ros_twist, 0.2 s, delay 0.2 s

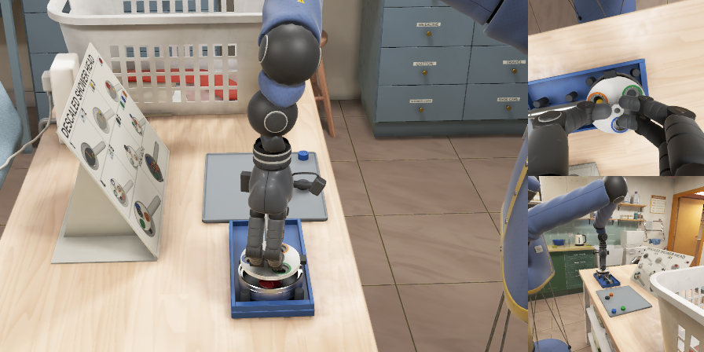R 551 143 76, 0 0 -100, -3 100 0, 9, tips 0 -18 159, 15 13 160, -15 14 160. Base. Camera 291 1280 881, 20 -85 -49, -97 -23 0

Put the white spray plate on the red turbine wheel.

twist: {linear: {x: 0.000, y: -0.001, z: -0.022}, angular: {x: 0.00, y: 0.00, z: 0.00}}
gripper: {position: 0.000}
thumb: {thumb_x: 0.000, thumb_y: 0.000, thumb_z: 0.000}
index: {index_x: 0.000, index_y: 0.000, index_z: 0.000}
middle: {middle_x: 0.000, middle_y: 0.000, middle_z: 0.000}
cmd_vel: {linear: {x: 0.000, y: 0.000}, angular: {z: 0.00}}
